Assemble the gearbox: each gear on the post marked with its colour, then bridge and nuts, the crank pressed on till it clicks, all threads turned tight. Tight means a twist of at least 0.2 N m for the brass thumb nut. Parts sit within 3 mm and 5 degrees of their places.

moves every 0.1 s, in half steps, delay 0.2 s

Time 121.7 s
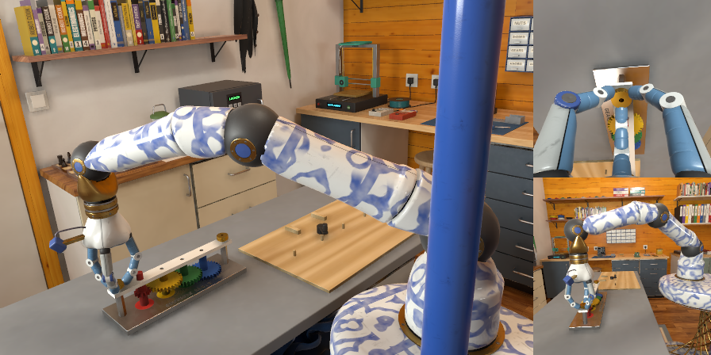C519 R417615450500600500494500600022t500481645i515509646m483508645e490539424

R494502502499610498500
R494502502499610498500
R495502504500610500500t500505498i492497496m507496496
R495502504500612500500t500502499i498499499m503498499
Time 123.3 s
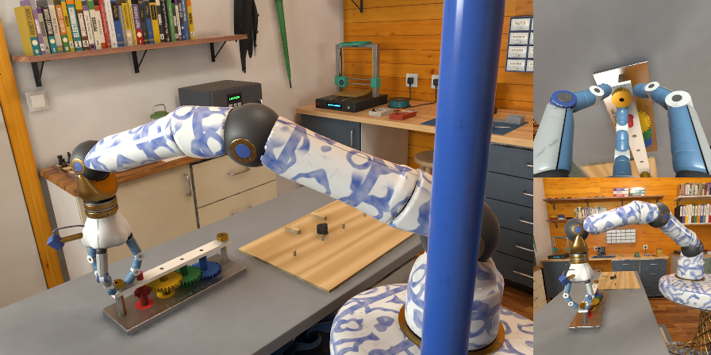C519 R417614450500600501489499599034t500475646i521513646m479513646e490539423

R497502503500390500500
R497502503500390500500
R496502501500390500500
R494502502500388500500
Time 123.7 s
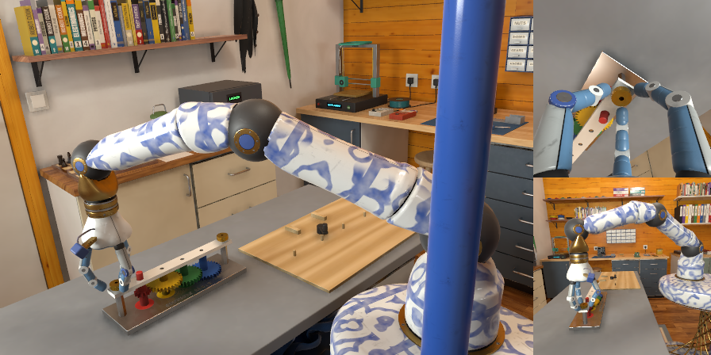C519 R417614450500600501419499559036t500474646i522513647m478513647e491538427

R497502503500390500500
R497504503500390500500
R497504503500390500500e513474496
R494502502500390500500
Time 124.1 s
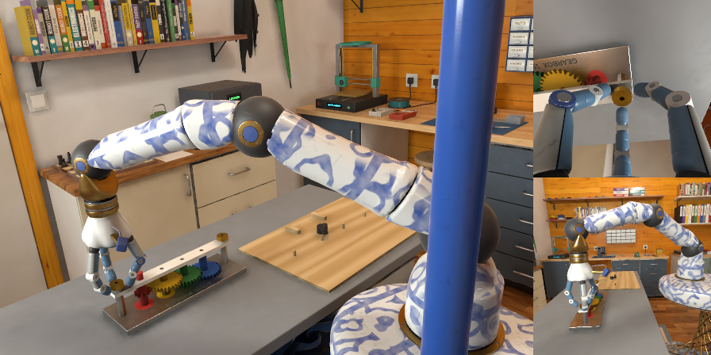C519 R417614450500600500402500480036t500474646i522513647m478513647e492538431

R494502502500390500500
R497504503500388500500
R496504501501390502500
R497504503501390502500
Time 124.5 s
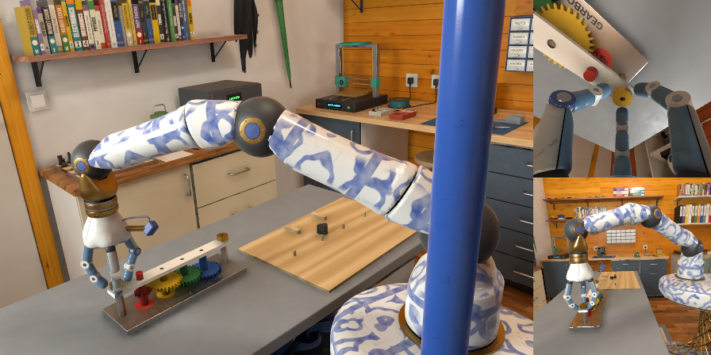C519 R417614450500600500449500414036t500474646i522513647m478513647e493539434

R495502504500390500500t500502501i497498500m503498500
R494502502500390500500t500508501i495497500m505497500
R496504501500390500500t500505500m505497500
R497502503501390502500t500506500i495497500m505497500
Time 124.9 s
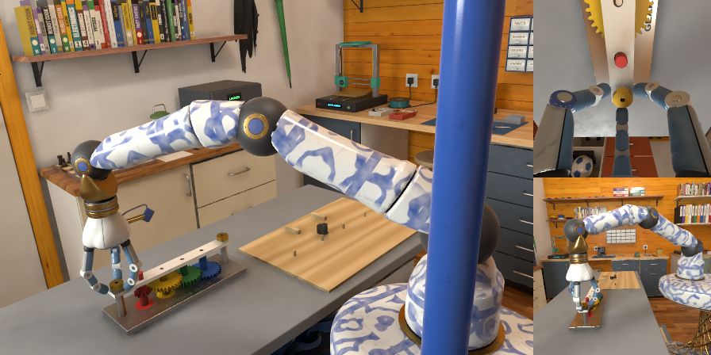C519 R417615450500600500530500405033t500475647i521512647m479512647e493540438

R495502504501396502500t500502499m502499499
R494502502500436500500t500505498i495497497m506497497
R496502501500476500500t500509496i491494495m512495494
Rt500509496i490493494m513495494
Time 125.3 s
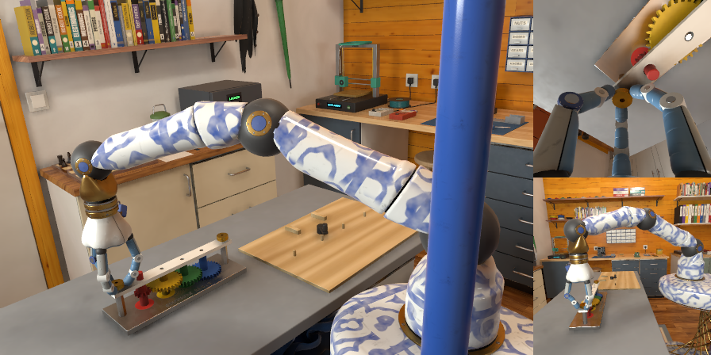C519 R417615450500600500588500452024t500480647i517510647m482509647e494541441

Rt500507497i492495496m510496496
R495502504500510500500
R495502504500548500500m509496496
R497500503497588499500
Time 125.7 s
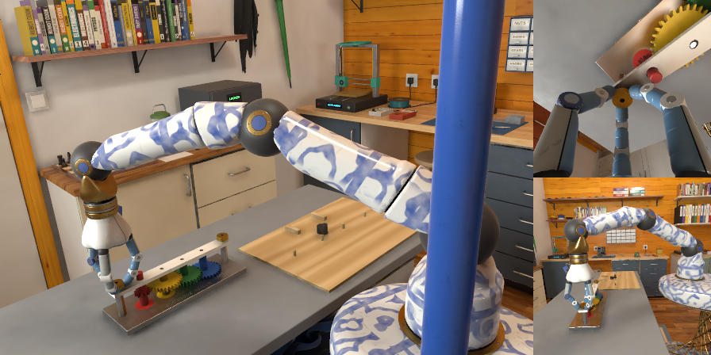C519 R417615450500600500590500456022t500481647i517509646m483509646e494541441

R497500503497606499500t500507497i490496496m508494496
R497502503499610498500t500508497i489496495m509493495
R497502503499610498500t500509496i487496494m511493494
R497502503499610498500t500510496i487495494m511492494
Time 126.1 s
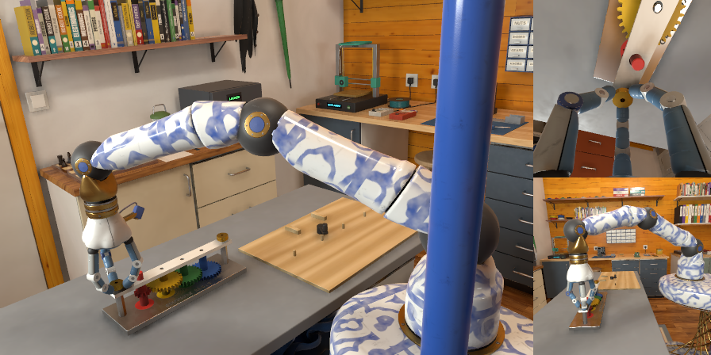C519 R417615450500600500545500411022t500482646i517509646m484510646e494540439

R497502503499610498500
R497502503499610498500t500509496
R497500503500612500500i487495494
R496502501500612500500
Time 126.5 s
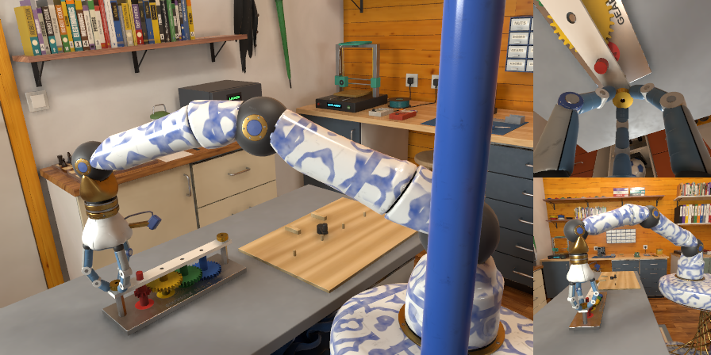C519 R417615450500600500464500407021t500482646i517509646m484510646e493539436

R496502501499612498500
R496502501497612499500
R496502501498610501500e504470461
R496502501500610500500
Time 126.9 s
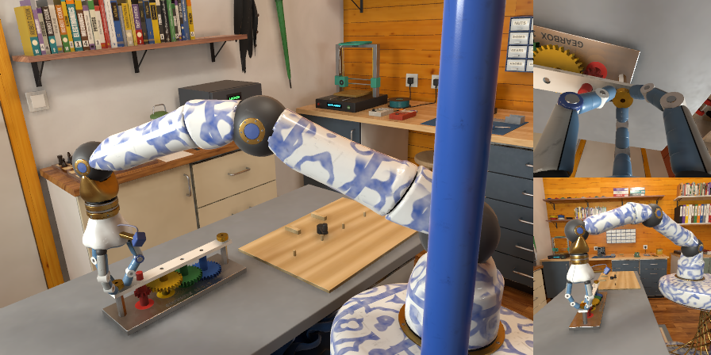C519 R418615450500600500407500464021t500482646i517509646m484510646e492538432

R494502502499610498500
R495502504499612498500
R495502504500610500500
R494502502500610500500
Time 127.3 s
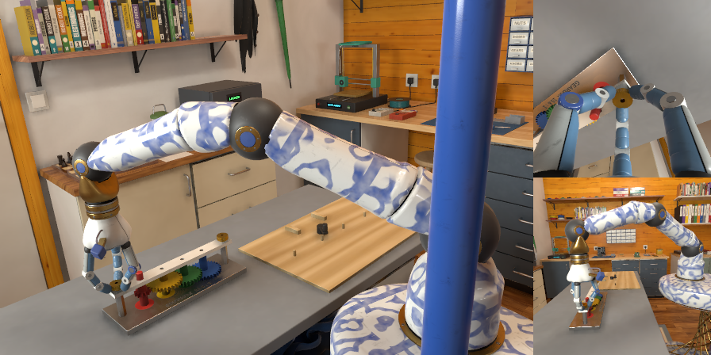C519 R418615450500600500411500546021t500482646i517510646m484509646e491538428

R495502504500610500500
R495502504500610500500
R495502504500612500500
R495502504498610501500
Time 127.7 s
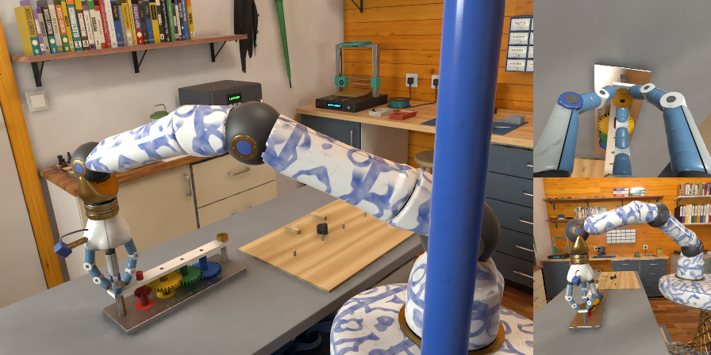C519 R418615450500600501474499596021t500482646i517509646m484509646e490539424

R495502504500610500500i487496494
R495502504499612498500
R495502504499612498500
R495502504500612500500t500507497i490497496m509495496
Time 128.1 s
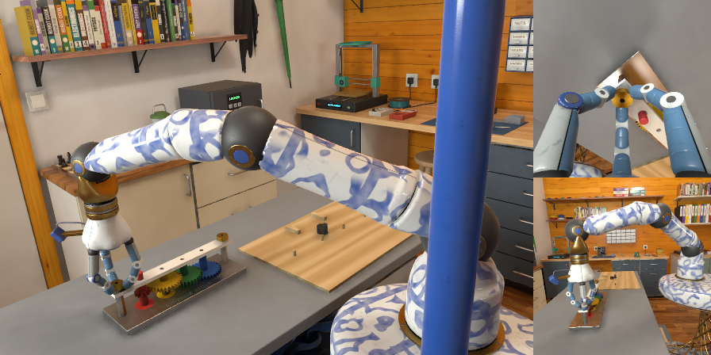C519 R417615450500600501554499584021t500482646i516510646m484509646e489540421

R495502504500610500500t500502499i497499499m503498499
R495502504500596500500t500499500i501500500m500501500
R495500504500518500500t500499500i501500500m499500500
R497500503500436500500t500498500i502501500m499500500e510472480
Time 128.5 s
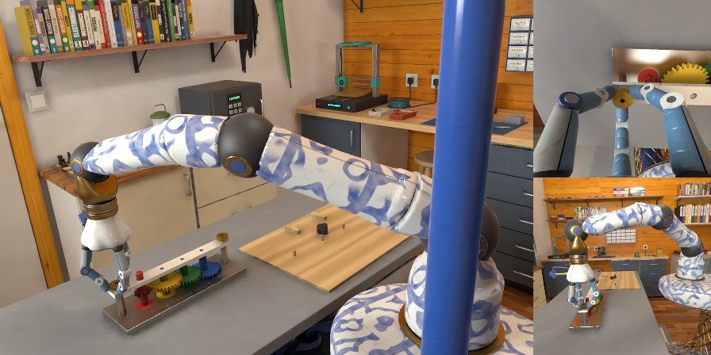C519 R417615450500600500598500518023t500482646i517510646m483510647e488542419

R497498503500396500500t500497500i502501500m498500500
R496498501502388499500t500494500i504503500m497503499
R497500503502388499500
R497502503500390500500
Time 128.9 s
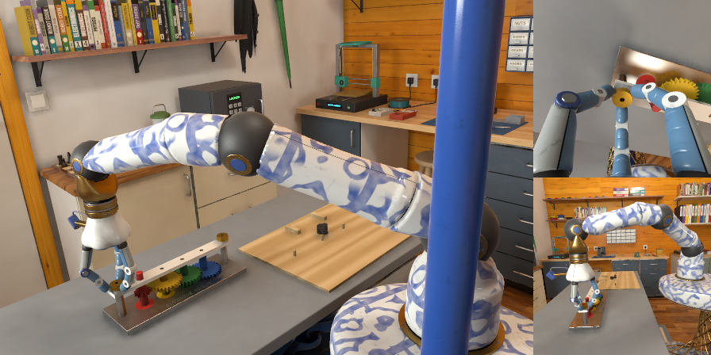C519 R417614450500600500581500559028t500478647i519511647m481511647e488541419

R494502502500388500500
R495502504500390500500i501500500
R496502501500390500500
R497502503500390500500
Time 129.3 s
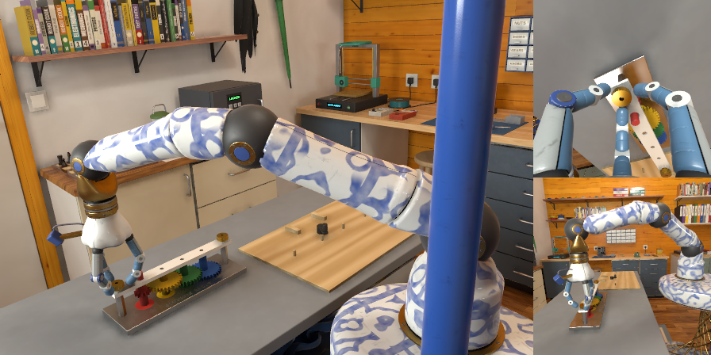C519 R417614450500600501510499599036t500474647i522513647m478513646e489539422

R497500503500390500500
R495502504500388500500
R494502502500390500500
R496502501500390500500
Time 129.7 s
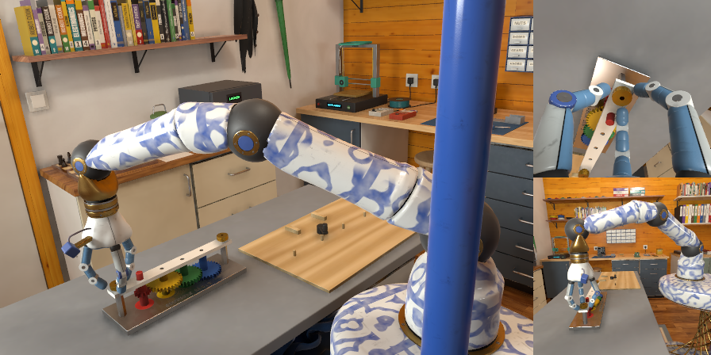C519 R418614450500600501433499574036t500474647i522513647m478513646e491538426

R497502503500390500500
R497502503500388500500
R497504503500390500500
R496504501500390500500e512476498
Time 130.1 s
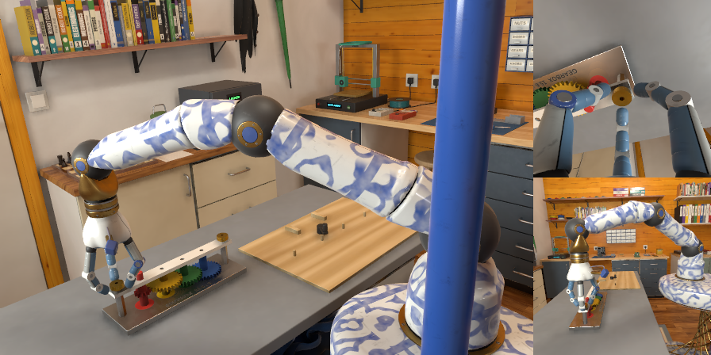C519 R417614450499600500400499500036t500474647i522513647m478513646e492537430

R494504502500390500500
R495502504500388500500
R497502503500390500500
R497504503500388500500
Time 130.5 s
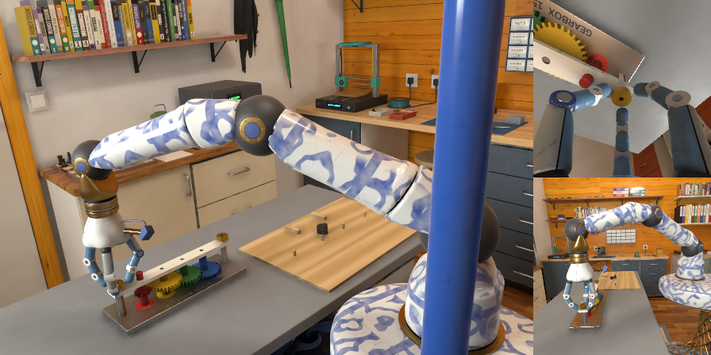C519 R417614450500600500433500426036t500474647i522513647m478513646e493538433

R495504504501388502500
R494504502501390502500t500503500i498498500m502499500
R496502501500390500500t500505500i496497500m506496500
R497502503500390500500t500505500m508495500
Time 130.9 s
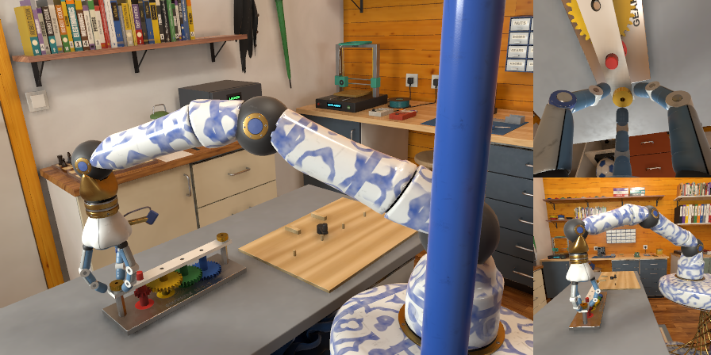C519 R417615450500600500510500401036t500474647i522513647m478513646e493539437

R497504503500390500500t500505500i495498500m504498500
R496502501501398502500t500505500i495498500
R494502502501434502500t500501500i495498500m500501500
Rt500504498i496497498m506497498
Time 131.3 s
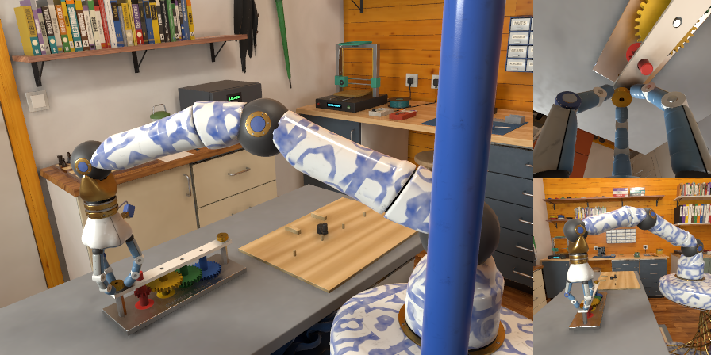C519 R418615450501600500580499440025t500479647i518510647m482510647e494541440

Rt500507496i493494495m510494495
hold
hold
Rm508495496
hold
